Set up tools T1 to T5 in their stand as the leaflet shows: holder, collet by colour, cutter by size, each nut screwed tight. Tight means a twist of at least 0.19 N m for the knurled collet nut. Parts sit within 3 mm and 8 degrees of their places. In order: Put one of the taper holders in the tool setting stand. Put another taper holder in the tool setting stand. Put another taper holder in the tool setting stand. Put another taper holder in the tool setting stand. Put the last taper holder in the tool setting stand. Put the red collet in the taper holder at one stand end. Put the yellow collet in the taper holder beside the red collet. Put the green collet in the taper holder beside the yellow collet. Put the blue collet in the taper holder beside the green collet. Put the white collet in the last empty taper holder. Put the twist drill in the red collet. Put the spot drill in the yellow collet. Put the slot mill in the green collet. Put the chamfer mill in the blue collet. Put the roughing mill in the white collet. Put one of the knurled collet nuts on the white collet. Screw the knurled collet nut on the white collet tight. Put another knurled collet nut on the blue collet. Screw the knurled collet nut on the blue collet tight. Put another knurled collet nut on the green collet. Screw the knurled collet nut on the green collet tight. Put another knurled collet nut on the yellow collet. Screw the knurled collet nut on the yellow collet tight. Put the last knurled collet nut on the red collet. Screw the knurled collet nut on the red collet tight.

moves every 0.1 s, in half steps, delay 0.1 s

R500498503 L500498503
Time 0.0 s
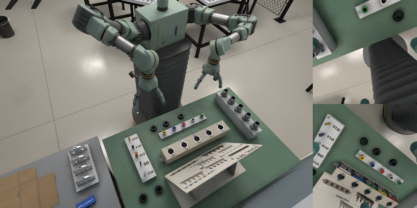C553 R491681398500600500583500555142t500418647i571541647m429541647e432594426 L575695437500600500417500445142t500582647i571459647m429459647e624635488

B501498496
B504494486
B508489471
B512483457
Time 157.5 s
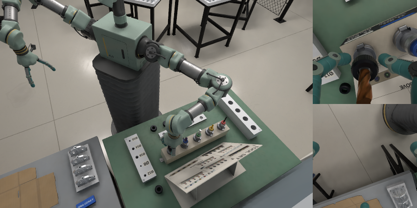C553 R336681437500600500587500451142t500418647i571541647m429541647e333594502 L522727349500600500584500554047t500531647i528484647m473485647e574656395

L500498503500504500500t500494500i494503500m505503500
L500498503500524500500t500494500i494503500m505503500
L500498503500550500500t500498499i497501499m503501499
L500498503500586500500t500494497i493505496m508504496
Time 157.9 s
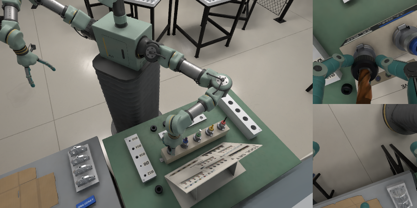C553 R336681437500600500587500451142t500418647i571541647m429541647e333594502 L522727349500600500590500543038t500527648i523486648m476487648e574656395

L500498503500612500500t500490496i488508494m514507494
L500498503500628500500t500488495i486510493m516508493
L500496503499634501500
L500496503499636501500
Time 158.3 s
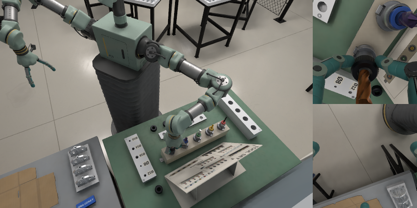C553 R336681437500600500587500451142t500418647i571541647m429541647e333594502 L522727349500600500596500473036t500526646i523487647m477488647e574656395

L500496503500636500500
L500496503500636500500
L500496503500636500500
L500496503500636500500
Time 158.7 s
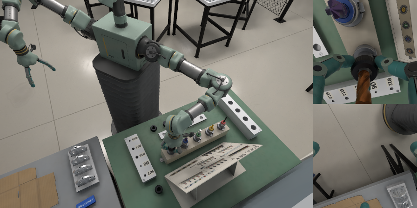C553 R336681437500600500587500451142t500418647i571541647m429541647e333594502 L522727349500600500546500411036t500526646i523487647m477487647e574656395

L500496503499636499500
L500496503500636500500
L500496503500638500500
L500496503500636500500
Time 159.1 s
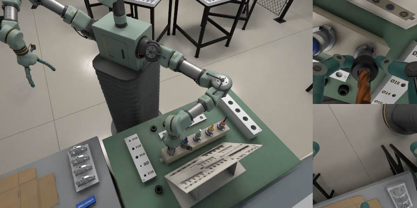C553 R336681437500600500587500451142t500418647i571541647m429541647e333594502 L522727349500600500466500406036t500526646i523487647m477487647e574656394

L500496503499636501500
L500496503499636501500
L500496503500636500500
L500496503500636500500
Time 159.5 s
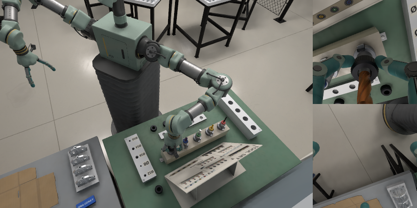C553 R336681437500600500587500451142t500418647i571541647m429541647e333594502 L522727349500600500408500461036t500526646i523487647m477487647e574656395

L500496503500636500500
L500496503500636500500t500489496i487510494m516506494
L500496503500638500500
L501496501500638500500
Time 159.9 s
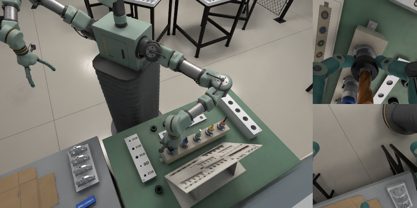C553 R336681437500600500587500451142t500418647i571541647m429541647e333594502 L522727349500600500409500541036t500526646i523487647m477487647e574656395

L501496501500636500500
L501496501500636500500
L500496503500628500500
L500496503500590500500
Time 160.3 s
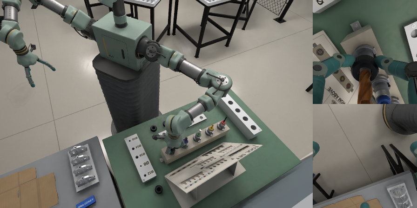C553 R336681437500600500587500451142t500418647i571541647m429541647e333594502 L522727349500600500467500594036t500526646i523488647m478487647e574655395

L500496503500546500500
Li485508494m514508494
hold
hold
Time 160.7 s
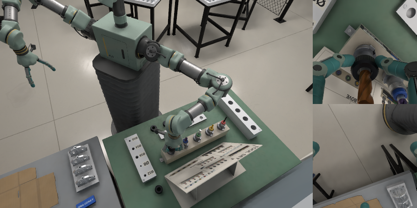C553 R336681437500600500587500451142t500418647i571541647m429541647e333594502 L522727349500600500487500599036t500526646i523487647m478487647e574655395

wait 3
L499496501
hold
hold
Lt500491497i489506495m511506495
L499496501499494501500t500497499i496502499m504502499
L499496501499476501500t500501500i501500500m499500500
L500496503500452500500t500502500i502499500m498499500
L500496503500418500500t500503500i503498500m497498500
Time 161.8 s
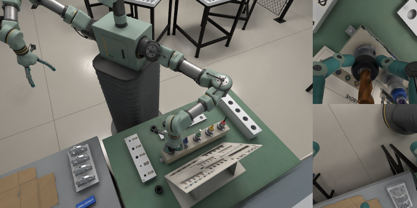C553 R336681437500600500587500451142t500418647i571541647m429541647e333594502 L522727349500600500479500598039t500528647i524488647m476486647e574655395

L500498503500392500500t500504500i504497500m497498500
L500498503500374500500m497498500
L500498503500368500500i502498500
L500496503500366500500
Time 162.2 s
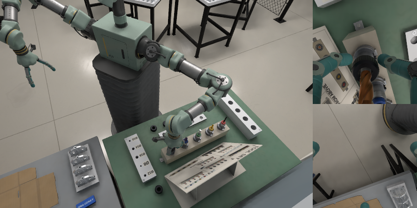C553 R336681437500600500587500451142t500418647i571541647m429541647e333594502 L521727349500600500425500566047t500532647i528485647m473484647e574656395

L500496503500366500500
L500496503500366500500
L500498503500364500500
L500498503500364500500
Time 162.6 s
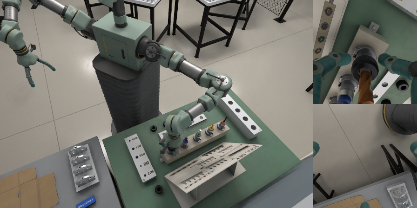C553 R336681437500600500587500451142t500418647i571541647m429541647e333594502 L521727349500600500400500490048t500532647i528484647m472484647e574656395

L500498503500366500500
L500498503500366500500
L501498504500366500500
L500496503500366500500e499500496
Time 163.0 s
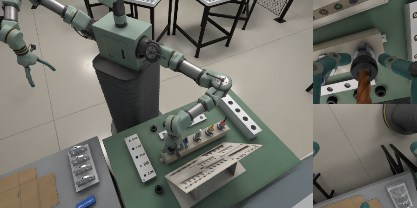C553 R336681437500600500587500451142t500418647i571541647m429541647e333594502 L521727349500600500439500421048t500532647i528484647m472484647e574656395

L500496503500366500500
L500496503500366500500
L500498503500364500500
L500498503500364500500
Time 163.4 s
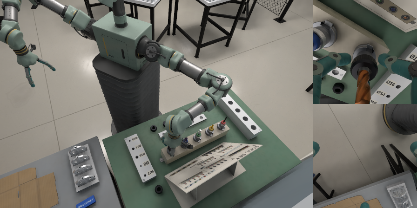C553 R336681437500600500587500451142t500418647i571541647m429541647e333594502 L521727349500600500515500401048t500532647i528484647m472484647e574655395

L500498503500366500500
L500498503500366500500
L500496503500366500500
L500496503500366500500
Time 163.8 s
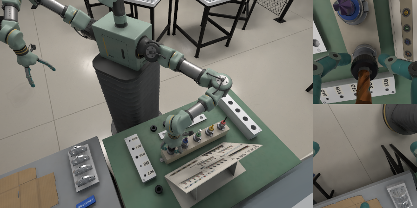C553 R336681437500600500587500451142t500418647i571541647m429541647e333594502 L521727349500600500582500443048t500532647i528484647m472484647e574656395

L501496501500366500500
L500498503500366500500
L500498503500364500500
L500498503500364500500
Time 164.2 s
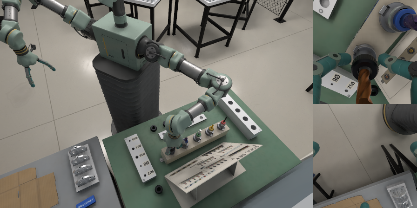C553 R336681437500600500587500451142t500418647i571541647m429541647e333594502 L522727349500600500598500521048t500532647i528484647m472484647e574656395

L500498503500372500500
L500498503500412500500
L500496503500454500500
hold
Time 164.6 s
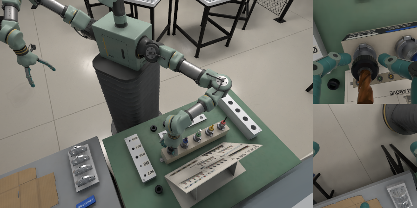C553 R336681437500600500587500451142t500418647i571541647m429541647e333594502 L521727349500600500563500578048t500532647i528484647m472484647e574657395

hold
hold
Lt500495500i496502500m504503500
L503498503500506500500t500494500i495503500m505503500
L503498503500524500500t500494500i495503500m505503500
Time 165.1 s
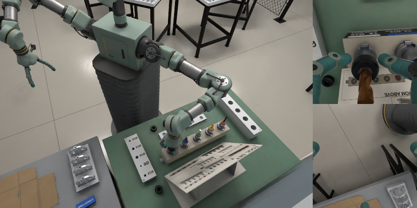C553 R336681437500600500587500451142t500418647i571541647m429541647e333594502 L522727349500600500561500579044t500529647i527485647m474485647e574657395

L500498503500550500500t500494500i495503500m505503500
L500498503500582500500t500500499i499500500m505503500
L499498501499606501500t500495498i494504497m506503497
L500498503500620500500t500490496i489508494m512506494
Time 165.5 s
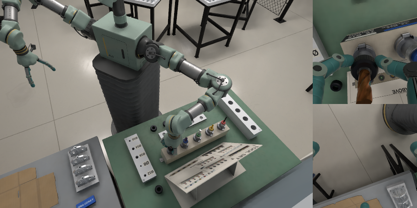C553 R336681437500600500587500451142t500418647i571541647m429541647e333594502 L522727349500600500583500555037t500527647i524486647m477488648e574656395

L500498503500624500500i489508495m512505495
L500496503500624500500
L500496503500624500500
L500496503500626500500m512505495
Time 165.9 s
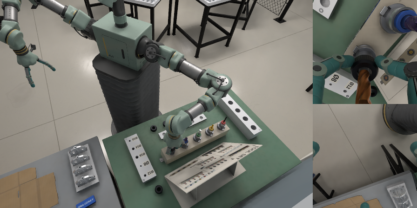C553 R336681437500600500587500451142t500418647i571541647m429541647e333594502 L522727349500600500599500484035t500525647i523487646m478488647e574656395

L500496503500626500500i489508495
L500496503500626500500t500490496m513505495
L500496503500626500500i488509495
L500496503500626500500m513506494
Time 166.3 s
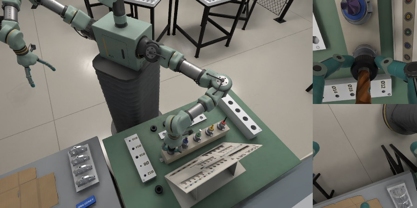C553 R336681437500600500587500451142t500418647i571541647m429541647e333594502 L522727349500600500561500421035t500525646i523487646m478488647e574656395

L501496504500626500500i488509494m514506494
L501496504500624500500t500490496i487510494
L501496504499624501500
L501496504500626500500t500488495i486510493m516507493
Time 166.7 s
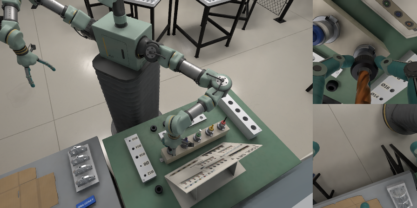C553 R336681437500600500587500451142t500418647i571541647m429541647e333594502 L522727349500600500490500401035t500525646i523487646m478488646e574656395

L501496501500624500500
L501496501500616500500
L501496501500606500500i486511493
L501496501500594500500
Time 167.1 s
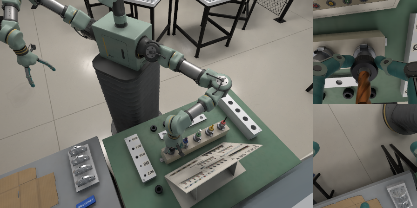C553 R336681437500600500587500451142t500418647i571541647m429541647e333594502 L521727349500600500426500433035t500525646i523487646m478488646e574656395

L501496501500582500500
L501496501499570501500
L501496501499558501500
L501496501500538500500
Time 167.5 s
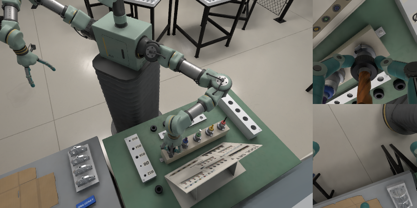C553 R336681437500600500587500451142t500418647i571541647m429541647e333594502 L522727349500600500403500475035t500525646i523487646m478488646e574656395

hold
hold
hold
hold
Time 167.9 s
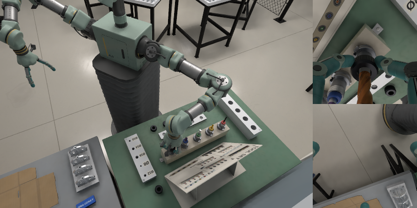C553 R336681437500600500587500451142t500418647i571541647m429541647e333594502 L522727349500600501401500487035t500525646i523487646m478488646e574656394

L501496501497526500500t500485494i481512491m520510490
L501496501497552500500t500484494i480513490
L501496501500570500500t500484493m521510489
L500496503500566500500
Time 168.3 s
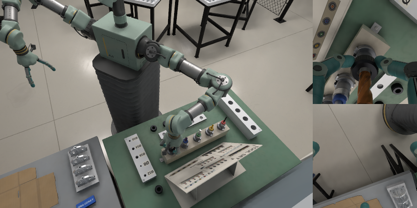C553 R336681437500600500587500451142t500418647i571541647m429541647e333594502 L522727349500600500401500511034t500525646i522487646m478488646e574656395

L500496503500544500500
hold
hold
L501496501500502500500
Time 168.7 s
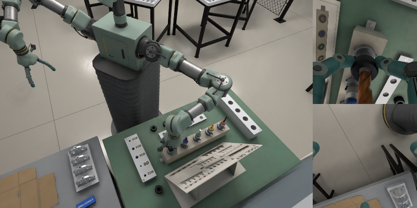C553 R336681437500600500587500451142t500418647i571541647m429541647e333594502 L522727349500600500405500530034t500525646i522487646m478488646e574656395

hold
hold
L500496503500526500500
L500496503500554500500
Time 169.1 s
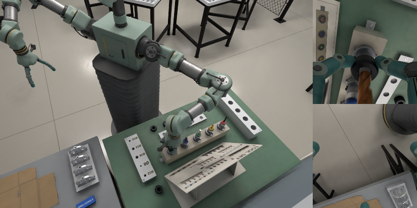C553 R336681437500600500587500451142t500418647i571541647m429541647e333594502 L522727349500600500406500533034t500525646i522487646m478488646e574656395

L500496503500570500500
L500496503500566500500
L499496501500544500500
hold
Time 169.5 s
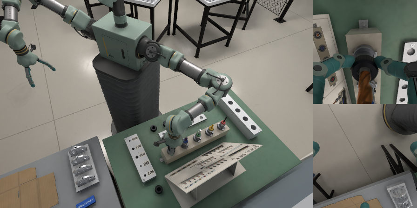C553 R336681437500600500587500451142t500418647i571541647m429541647e333594502 L522727349500600500425500566034t500525646i522487646m478488646e574656395

hold
hold
hold
L500496503500526500500
L500496503500554500500
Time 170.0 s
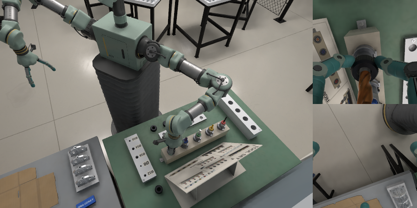C553 R336681437500600500587500451142t500418647i571541647m429541647e333594502 L522727349500600500427500568034t500525646i522487646m478488646e574656395

L500496503499570499500
L500496503499566499500
L500496503500544500500
hold
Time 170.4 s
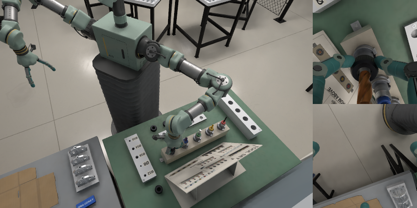C553 R336681437500600500587500451142t500418647i571541647m429541647e333594502 L522727349500600500457500590034t500525646i522487646m478488646e574656395

hold
Li481514490
hold
L499496501500504500500
L499496501500528500500
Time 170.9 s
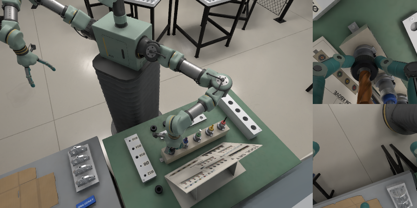C553 R336681437500600500587500451142t500418647i571541647m429541647e333594502 L522727349500600500462500592034t500525646i522487646m478488646e574656395

L499496501500552500500
L500496503497568500500
L500496503497564500500
L500496503500544500500i483516490m522508490
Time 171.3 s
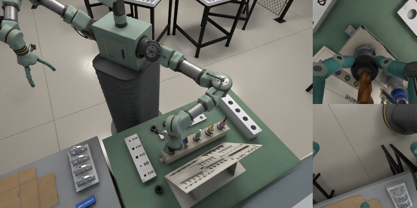C553 R336681437500600500587500451142t500418647i571541647m429541647e333594502 L522727349500600500494500600034t500525646i521486646m477489646e574655395

L500496503500524500500
L500496503500508500500i484517490m524506489
hold
hold
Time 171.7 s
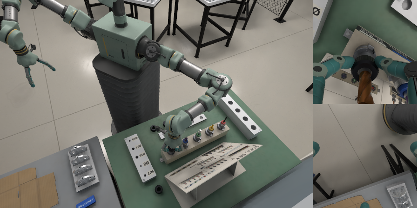C553 R336681437500600500587500451142t500418647i571541647m429541647e333594502 L522727349500600500504500600034t500525646i521486646m477489646e574655395

L500496503500500500500t500492497i491509496m512503496
L501496501500496500500t500501500i499500500m500501500
L501496501500478500500t500501500i501499500m499499500
L501496501500456500500t500502500i502499500m498499500
L500496503500426500500t500503500i503498500m497498500
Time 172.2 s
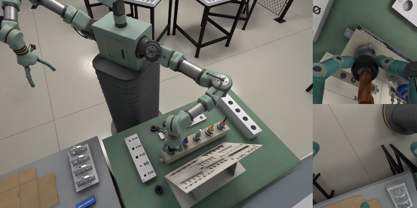C553 R336681437500600500587500451142t500418647i571541647m429541647e333594502 L522727349500600500496500600038t500527647i522485647m475489647e574655395

L500496503500406500500t500505500i505498500m496497500
L500498503500392500500i504499500m497497500
L500498503500388500500t500502500i503500500m499497500
L500498503500388500500
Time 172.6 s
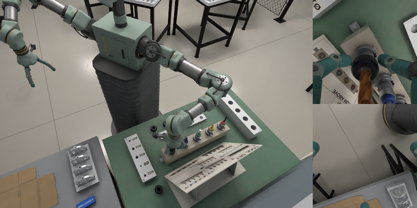C553 R336681437500600500587500451142t500418647i571541647m429541647e333594502 L522727349500600500443500582047t500532647i527483647m472486647e574656395

L500498503500388500500
L500498503500388500500m500499500
L500498503500386500500
L500496503500386500500
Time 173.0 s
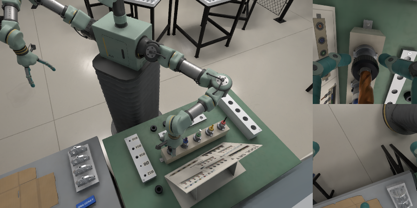C553 R336681437500600500587500451142t500418647i571541647m429541647e333594502 L522727349500600500404500528048t500532647i528484647m472484647e574656395

L500496503500394500500
L500496503500426500500
L500498503499462499500
hold
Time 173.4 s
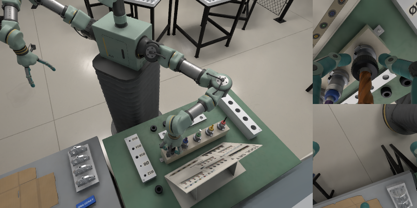C553 R336681437500600500587500451142t500418647i571541647m429541647e333594502 L522727349500600500404500472048t500532647i528484647m472484647e574656395

hold
hold
Lt500496500i496503500m504502500
L500496503500504500500t500495500m505503500
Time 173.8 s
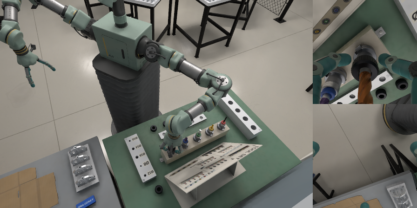C553 R336681437500600500587500451142t500418647i571541647m429541647e333594502 L522727349500600500405500470047t500531647i527484647m473484647e574656395

L500496503500524500500t500495500i495503500m505503500
L500496503500546500500t500495500i495503500m505503500
L500498503500566500500t500495500i495503500m502501500
L500498503500574500500t500497499i496503498m505502498
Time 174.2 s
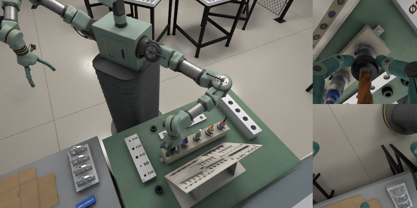C553 R336681437500600500587500451142t500418647i571541647m429541647e333594502 L522727349500600500400500492037t500526647i523486647m476487647e574656395

L501498504500570500500t500491496i488508494m514506494
L501498504500560500500t500485493i482513490m521510490
L500496503500538500500t500483493i481516489m523509489
Li483518489m523505490
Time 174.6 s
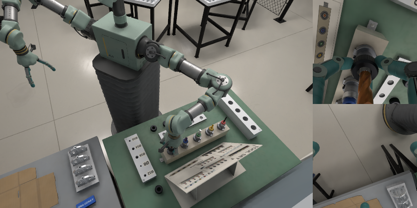C553 R336681437500600500587500451142t500418647i571541647m429541647e333594502 L522727349500600500404500528035t500525646i519483646m476492646e574656395

Li484520489m524503490
Li485521489m524502490
Li485522489m525502490
L500496503500504500500
L500496503500518500500i486522489m525501490
L500496503500534500500
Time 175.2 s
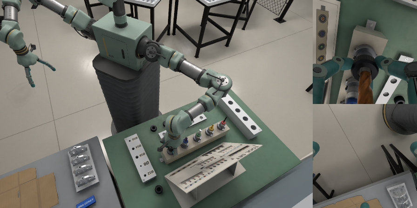C553 R336681437500600500587500451142t500418647i571541647m429541647e333594502 L522727349500600500405500532035t500525646i520483646m476492646e574656395

L500496503500542500500i486524489m526499490
L500496503500540500500
L500496503500528500500
hold
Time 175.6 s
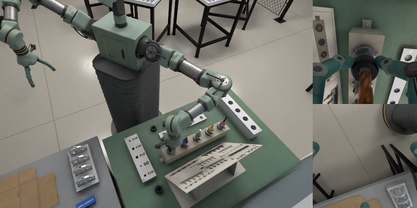C553 R336681437500600500587500451142t500418647i571541647m429541647e333594502 L522727349500600500414500551034t500525646i521487646m478489646e574656395

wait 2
Lt500488495i486512493m517506493
L500490503500500500500t500496498i496506498m507501498
L500466503500502500500t500501500i501500500m500499500
L500438497500500500500t500502500i502500500m499498500
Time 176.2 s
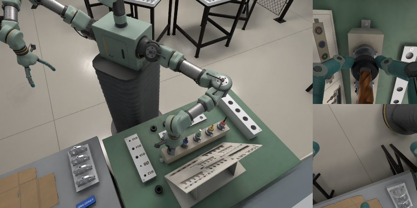C553 R336681437500600500587500451142t500418647i571541647m429541647e333594502 L522727349500600500415500552036t500526646i522486647m477489647e574656395

L507416473499490501500t500503500i502499500m497498500
L516418445500474500500t500506500i506497500m494497500
L521442413500458500500t500509500i509495500m491494500
L513472393500446500500t500508500i508496500m493495500
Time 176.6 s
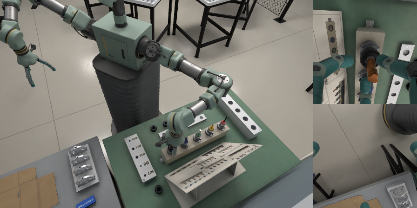C553 R336681438500600500587500451142t500418647i571541647m429541647e333594502 L523714343500600500411500545045t500531646i526484647m473486647e572656392

L492492385500440500500
L465500386499438499500
L439500395499438499500e397534414
L422504403499440499500e391514416
